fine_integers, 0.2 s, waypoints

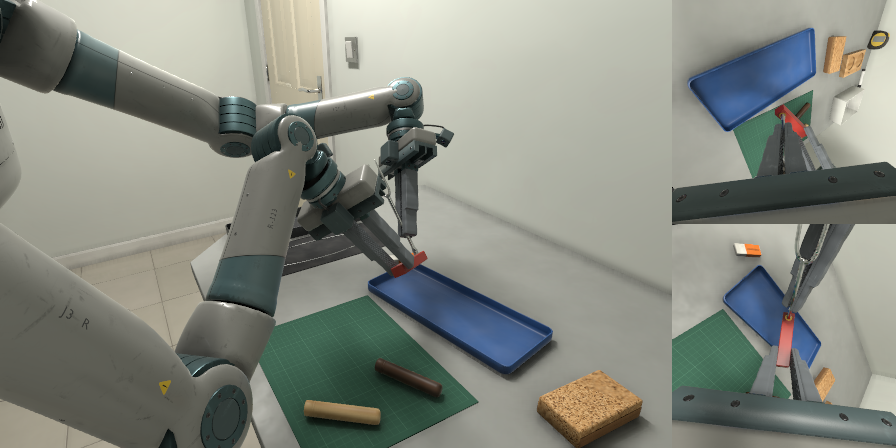R 600 31 129, 61 -11 -79, 62 -56 56, 21. L 653 101 146, -29 -61 -74, 17 -79 59, 4. Camera 320 -512 476, 29 86 -41, 94 -34 -6
60020,3110,12931,23588,11969,7307,2082,65291,10050,14578,24463,851,-4421,427

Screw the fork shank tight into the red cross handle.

59905,3249,13001,23554,12094,7301,0,65130,9832,14851,26172,-6122,-2428,0
